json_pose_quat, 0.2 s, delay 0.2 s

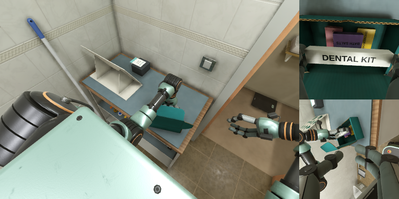R 525 -81 283, 0 75 -66, -1 -66 -75, 21, tips 0 -19 146, 12 18 147, -12 19 147. L 499 218 103, -12 -5 -99, 40 -92 0, 126, tips 0 82 141, 12 -83 141, -12 -83 141. Base. Head 38 54. Camera 112 44 805, 46 36 -81, 61 -79 0
{"right": {"position": [0.525, -0.081, 0.283], "rotation": [0.415, -0.910, 0.003, 0.001], "gripper": 0.021, "thumb": [0.000, -0.019, 0.146], "index": [0.012, 0.018, 0.147], "middle": [-0.012, 0.019, 0.147]}, "left": {"position": [0.499, 0.218, 0.103], "rotation": [0.013, 0.977, 0.204, -0.065], "gripper": 0.126, "thumb": [0.000, 0.082, 0.141], "index": [0.012, -0.083, 0.141], "middle": [-0.012, -0.083, 0.141]}, "base": [0.000, 0.000, 0.000], "head": [0.662, 0.943]}

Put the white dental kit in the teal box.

{"right": {"thumb": [0.000, -0.020, 0.146], "index": [0.012, 0.019, 0.147]}, "left": {"position": [0.499, 0.221, 0.086], "rotation": [0.013, 0.977, 0.202, -0.065], "thumb": [0.000, 0.075, 0.144], "index": [0.012, -0.076, 0.144], "middle": [-0.012, -0.076, 0.144]}}
